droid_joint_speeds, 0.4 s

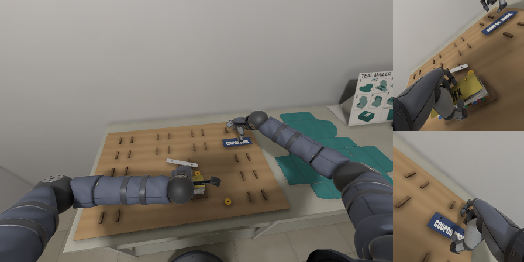R joints 44 43 -55 82 37 -55 37, 635 -284 942, 0 0 -100, 100 0 0, 36, tips 15 12 113, 15 83 114, 6 43 74, -10 40 66, -22 39 59. L joints 54 20 -96 113 16 -90 98, 410 -16 932, -2 -5 -100, -100 -1 2, 26, tips 16 -19 106, 16 -75 107, 6 -43 70, -10 -41 62, -21 -40 56. Torso joints 838. Base. Camera 129 -11 1549, 67 -9 -73, -13 -99 0

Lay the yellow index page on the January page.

[0.00, 0.00, 0.00, 0.00, 0.00, 0.00, 0.00, 0.62, 0.000, 0.000, 0.000, 0.000, 0.000, 0.000, 0.000, 0.000, 0.000, 0.000, 0.000, 0.000, 0.000, 0.000, 0.000, -0.01, 0.00, 0.00, -0.01, -0.01, 0.01, 0.00, 0.75, 0.000, 0.000, 0.000, 0.000, 0.000, 0.000, 0.000, 0.000, 0.000, 0.000, 0.000, 0.000, 0.000, 0.000, 0.000, 0.000, 0.000, 0.000, 0.000]
